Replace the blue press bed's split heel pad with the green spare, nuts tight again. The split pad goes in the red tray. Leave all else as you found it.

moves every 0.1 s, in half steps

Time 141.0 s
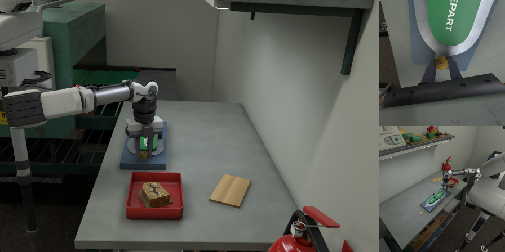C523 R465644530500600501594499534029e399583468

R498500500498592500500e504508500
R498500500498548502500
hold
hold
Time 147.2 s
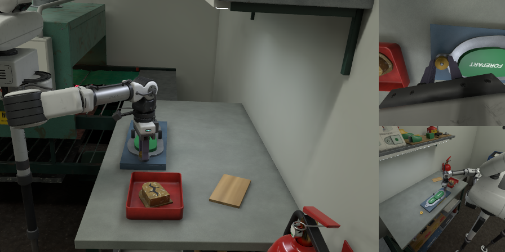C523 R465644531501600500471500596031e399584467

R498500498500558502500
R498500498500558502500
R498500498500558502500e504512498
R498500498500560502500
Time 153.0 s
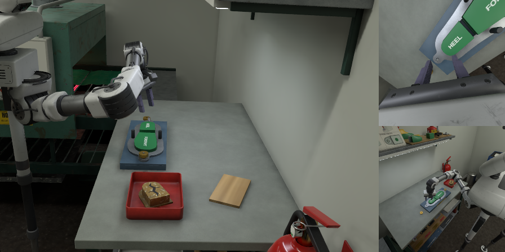C523 R460628604520598507455516412049e448589509

R491508571477396506500e538512583
R491508571479396508500e533512583
R489508571483396510500e526506582
R489508571485398512500e520502580
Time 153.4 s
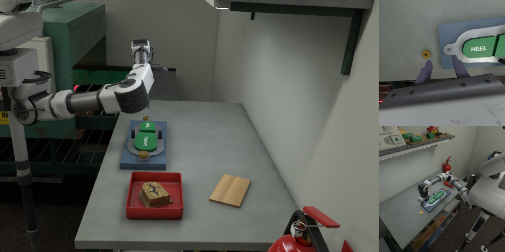C523 R458630619509600504527501404049e455591527

R491508569489400511500e511488573
R490512563491408511500e507488568
R493528549495428509500e507506554
R495548533497450506500
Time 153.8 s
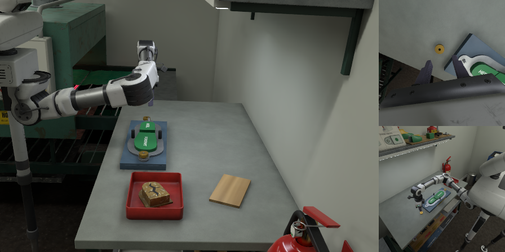C523 R456634631501600500576499435049e457590541

R500552516500474504500
R499544506500490502500
R500526500
hold
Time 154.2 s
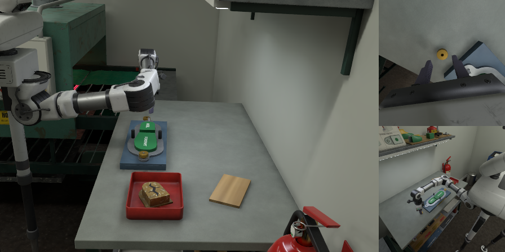C523 R456642632500600500581500441049e459596543

hold
hold
R500512500
R502526502
R504536502e502512496
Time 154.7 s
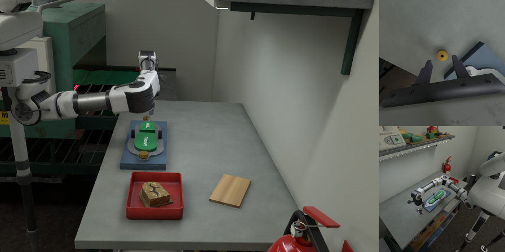C523 R456644632500600500581500441049e459598543

R504538502
R502534500500502498500
R502528500
R502516500
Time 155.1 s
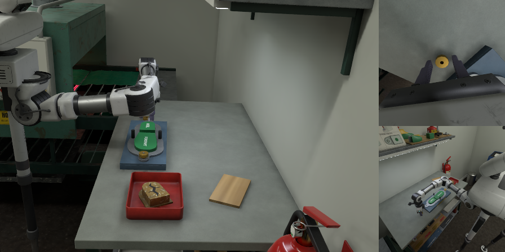C523 R457651632500600500580499440049e459601543

R500506500
hold
R500500500502500500466
hold
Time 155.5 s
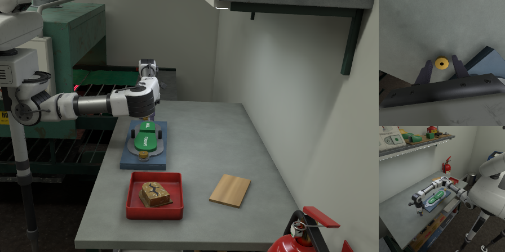C523 R457652632500600500580500440049e459601542

hold
hold
hold
hold
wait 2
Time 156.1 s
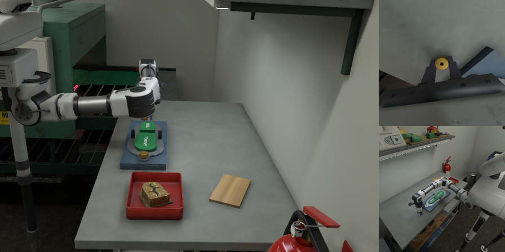C523 R457652632500600501580500440029e459601542

R500476500
R500450498
R501430492e494460499
R504428481e493460487
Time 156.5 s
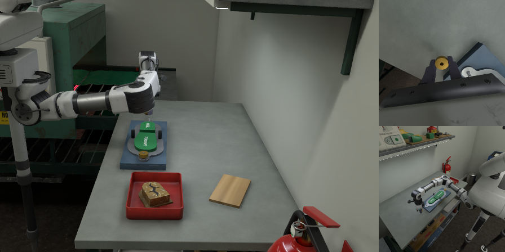C523 R457642631501600501580500440029e459597542

R510444457e490470465
R513470434e490490441
R516490422e489502427
R514498422e487508429
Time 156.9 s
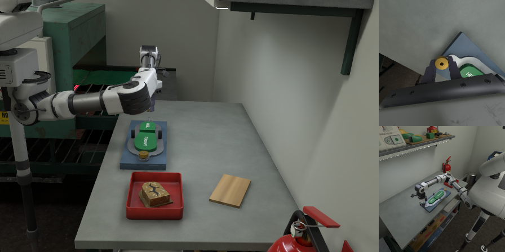C523 R460636618501600501580500440029e457594531

R510508443e489508447
R505516467e495514472
R503514488e499510490
Re500504500
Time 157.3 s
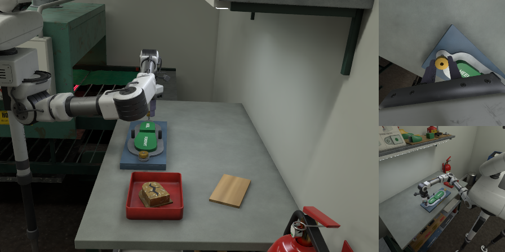C523 R461638612500600500580500440029e455596523

hold
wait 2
R500502500
R500504500
R500508500
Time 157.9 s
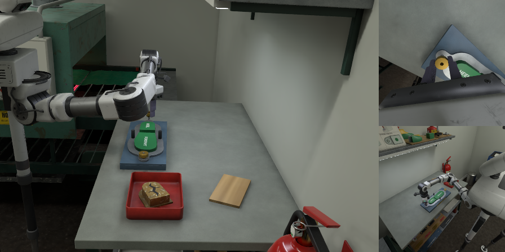C523 R461639612501600501580500440029e455597523

R500510500
R500510500
R500510500
R500512500
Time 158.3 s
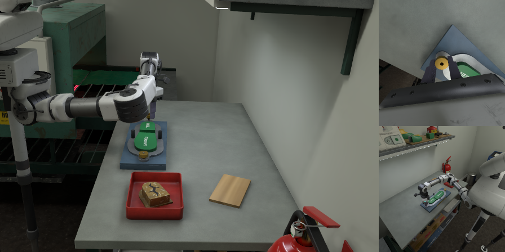C523 R461641612501600501580500440029e455598523

R500512500
R500512500
R500512500
R500510500
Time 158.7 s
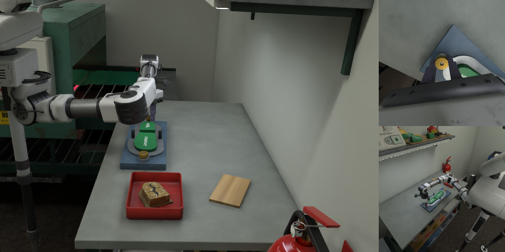C523 R461643612501600500580500440029e456599522

R500500500
hold
hold
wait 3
R500500500500546500500
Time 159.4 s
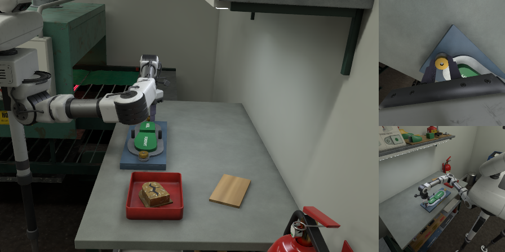C523 R461643612501600500579500438029e456599522

R500500500500592500500e496480496
R500500500500616500500
R500500500500618500500e494472499
R500500500500618500500
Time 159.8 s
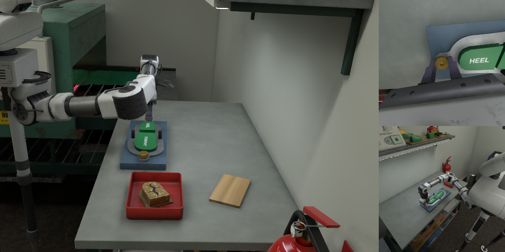C523 R461643612500600500509500400029e455595522

R500500500500616500500e494472499
R500500500500616500500
R500500500500618500500e492468499
R500500500500618500500
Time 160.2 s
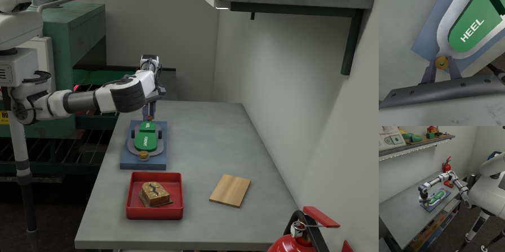C523 R461643612500600500433501426029e453590522

R500502498498618500500e490466501
R500502498500618500500e488464501
R500502498498618500500e494482501
R500502498498618500500e500498502
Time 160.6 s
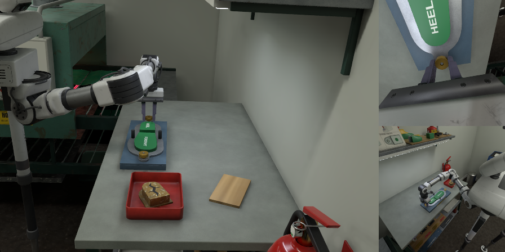C523 R461643612500600501400500501029e452584522

R500502498498618500500
R500502498498616500500e502504502
R500502498498616500500
R500502498498618500500e498496502
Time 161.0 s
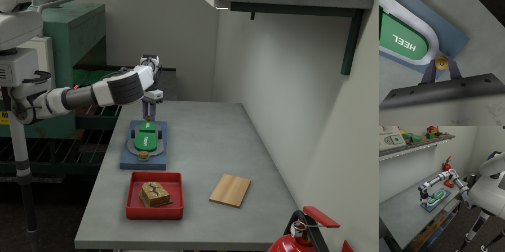C523 R461644612500600501433500575029e452584522

R500502498498618500500e502506502
R500502498498618500500
R500502498498618500500e502502502
R500502498498618500500e500500502
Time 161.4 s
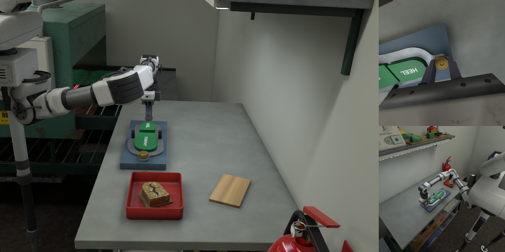C523 R461644612501600501511499599029e451584521

R500502498498618500500
R500502500498618500500e502504502
R500502500498610500500
R500502500498570502500
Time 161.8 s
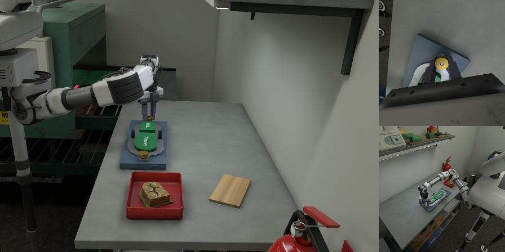C523 R461644612501600501578499562029e451584521

R500502500498528502500
hold
hold
R500504500498500502511
hold
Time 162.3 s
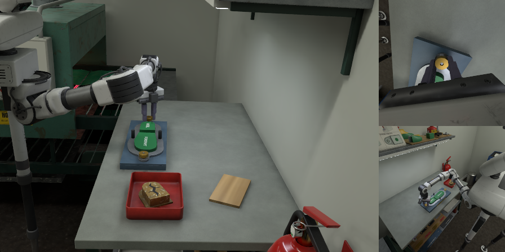C523 R461644612501600501582499558029e451583522

hold
hold
R500498500500492500500
R500498500500452500500
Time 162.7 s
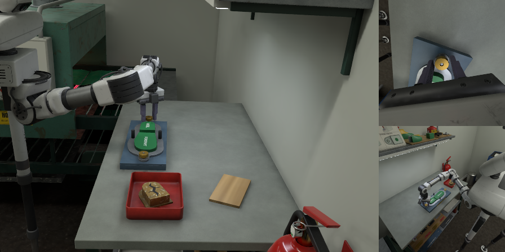C523 R461644612500600500581500559040e451583522

R500500500500410500500
R500500500500388500500e510534499
R500500500500384500500
R498500500500382502500e508528501
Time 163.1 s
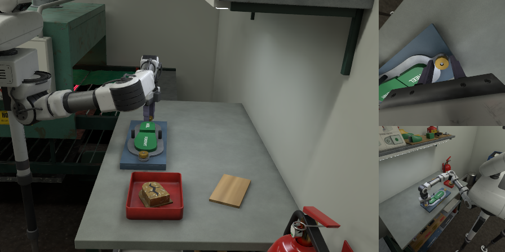C523 R461644612500600500522500597040e453590522

R500502500500382502500
R500500500500382500500e506526501
R500500500500382500500
R500500500500382500500e504520502
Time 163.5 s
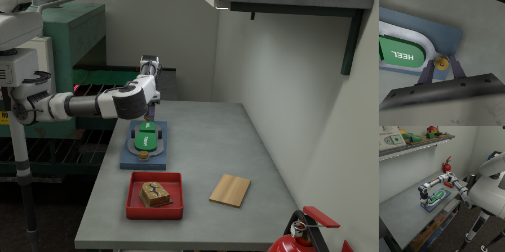C523 R461644612500600500442500582040e455596522

R500500500500384502500
R500500500500384500500
R500500500500382500500e504522504
R500500500500382500500
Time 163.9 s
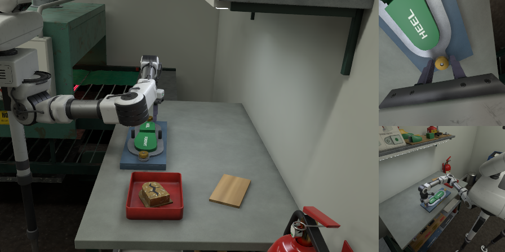C523 R461644612500600500401500512040e456601523

R500500500500382500500e498488498
R500500500500382502500e498484496
R500500500500384500500
R500500500500384502500e502514500
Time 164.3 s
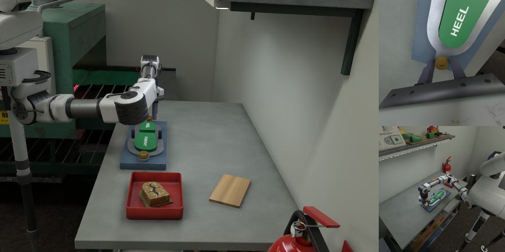C523 R461644612500600500425500434040e456601523

R500502500500382500500e498494498
R500500500500382500500e498486498
R500498500500382500500e500496500
R500500500500382502500
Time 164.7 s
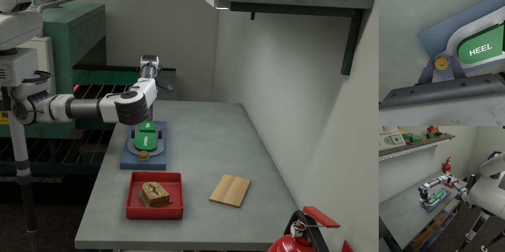C523 R461644612500600500499500400040e456600523

R500500500500384502500e502514502
R500500502502384500500e498488498
R500500500502390500500e495480494
R500500500500428500500
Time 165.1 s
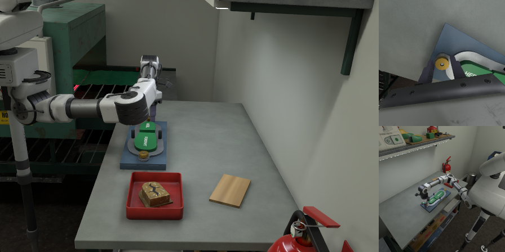C523 R461644612500600500572500431040e456599523

hold
R500500500500496500500
R500500500500500500475
R500500500
hold
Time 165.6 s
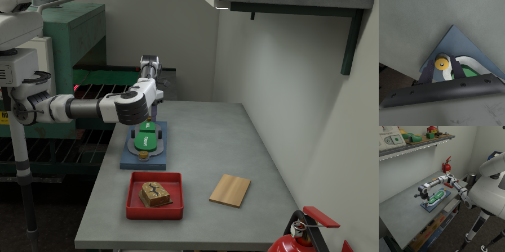C523 R461644612500600500580500441040e456600523

hold
hold
hold
R500500500500508500500
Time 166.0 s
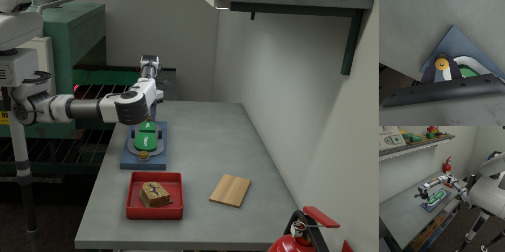C523 R461644612500600500580500440031e456600523

R500500500500546500500
R500500500500590500500e498486496
R500500500500612500500e496478496
R500500500500616500500
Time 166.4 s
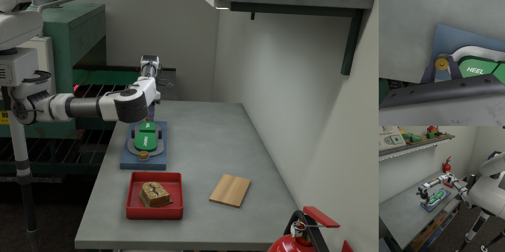C523 R461644612500600500540500408031e455597522

R500500500500618500500e494474497
R500500500500618500500
R500500500498618498500e492466499
R500500500498618500500
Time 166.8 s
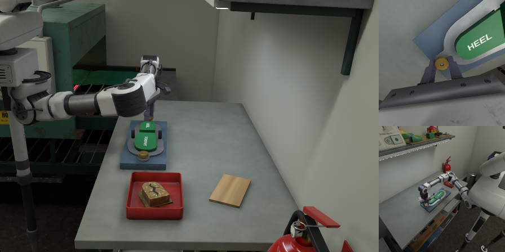C523 R461644612500600500459500409031e454592522

R500500500500618500500e490466499
R500500500498618500500
R500500500498618500500e490464503
R500500500498616500500
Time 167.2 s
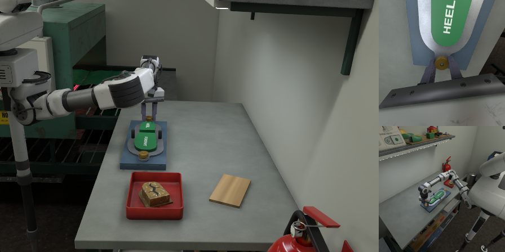C523 R461644612500600501405500470031e452585522

R500500500498616500500e500496500
R500500500498618500500
R500500500500618500500e500502500
R500500500500618500500e500502500
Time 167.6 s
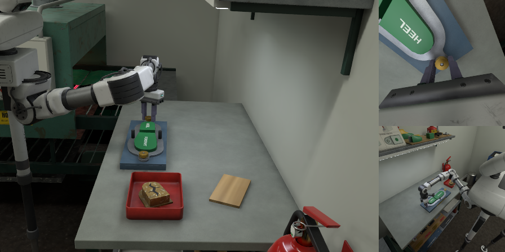C523 R461644612500600500414500551031e452584522

R500500500498618500500
R500500500498618500500e500498502
R500500500498618498500e500500500
R500500500498618498500
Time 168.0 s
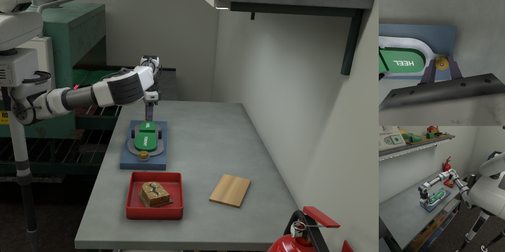C523 R461644612500600501480499598031e452584522

R500500500498616498500e502504502
R500500498498616500500
R500500498498618500500
R500500498498610500500e500500502
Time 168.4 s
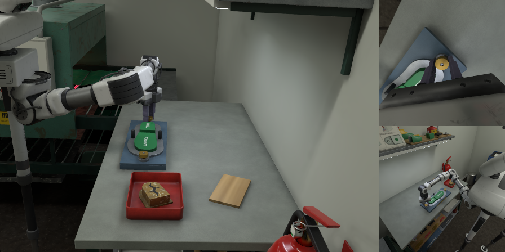C523 R461644612500600501559499581031e451583521

R500500500498572500500
hold
hold
R500500498498500500500
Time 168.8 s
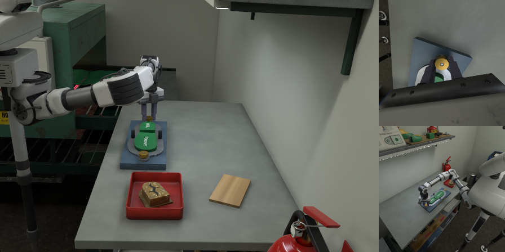C523 R461644612500600501582499558031e452584521

hold
R500500498498500500510
R500500498498500500509
hold
R500500500
R500500502500492500500
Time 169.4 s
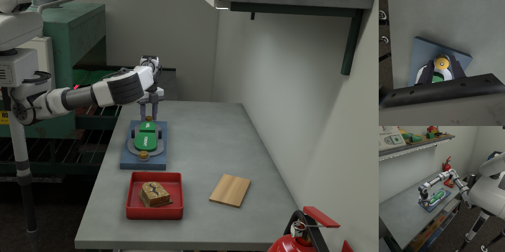C523 R461644612500600500582500558040e452584522

R500500500500454500500
R500500500500412500500
R500500500500388502500e510532501
R500500500500382502500
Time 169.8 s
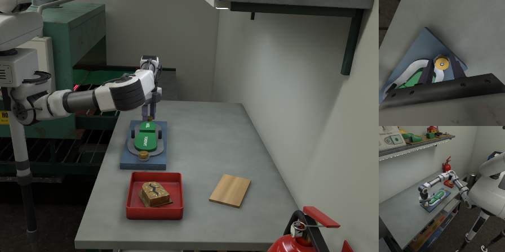C523 R461644612500600500542500591040e453589522

R500500500500382500500e508528501
R500502500500382500500
R500500502500382500500e506526503
R500500502500382500500
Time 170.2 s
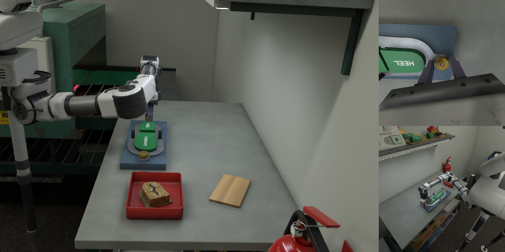C523 R461644612500600500460500592040e455595522

R500500500500384500500e504520500
R500500500500384502500
R500500498500382500500
R500500500500382500500e504524502
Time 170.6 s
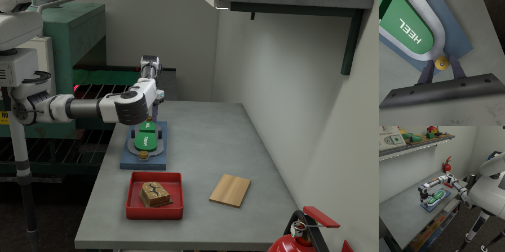C523 R461644612500600500405500532040e456601523

R500500500500382500500e502508504
R500500500500382500500e498484500
R500500500500382500500e498488500
R500500500500384500500e500504500
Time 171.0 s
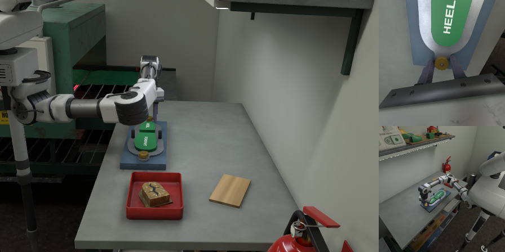C523 R461644612501600500413500451040e456600523

R500500500500384502500e502516502
R500500500500382502500e498488496
R500500500500382500500e498486500
R500498500500384500500e500498498
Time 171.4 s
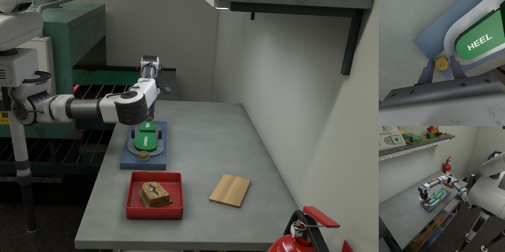C523 R461644612500600500478500402040e456600523

R500500500500384502500
R500500500500382502500e500500498
R500502500502382500500e496482496
R500500500502390500500
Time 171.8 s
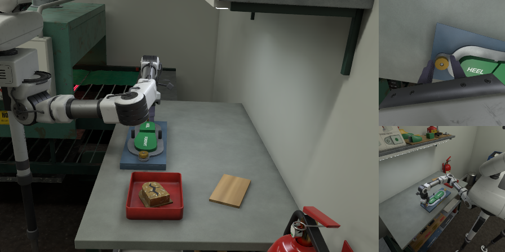C523 R461644612500600500558500418040e456600523

R500500500500430500500
R500500500500472500500
R500500500
R500500500500500500475
